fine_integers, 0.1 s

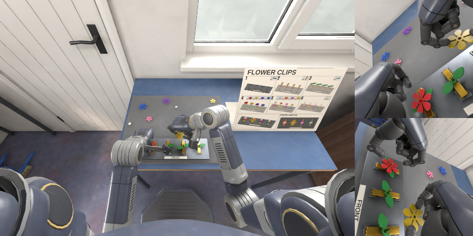R 388 -12 59, 0 -1 -100, 45 89 -1, 19, tips 17 23 107, 17 69 107, 6 44 66, -10 42 58, -22 41 53. L 349 117 49, 0 0 -100, -100 3 0, 29, tips 16 -17 107, 16 -77 107, 6 -44 72, -10 -41 62, -22 -40 56. Base. Head 0 56. Camera 102 0 628, 56 0 -83, 0 -100 0
38802,-1198,5859,-7309,-30526,153,1851,1660,2323,10661,1699,6922,10731,639,4427,6579,-983,4198,5794,-2165,4085,5283,34933,11680,4931,21825,-22591,2,2864,1587,-1664,10702,1643,-7659,10739,648,-4396,7194,-1034,-4102,6159,-2197,-3969,5567,0,0,0,6,9788

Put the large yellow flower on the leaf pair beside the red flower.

36279,2612,5515,-7833,-30364,23,1419,1616,2517,10544,1777,6469,10560,640,4436,6581,-1000,4153,5816,-2133,4087,5274,35613,14177,5889,22500,-21910,-9,2865,1581,-1658,10706,1640,-7652,10715,648,-4357,7413,-1035,-4105,6345,-2097,-3868,5967,3,0,0,23,9778
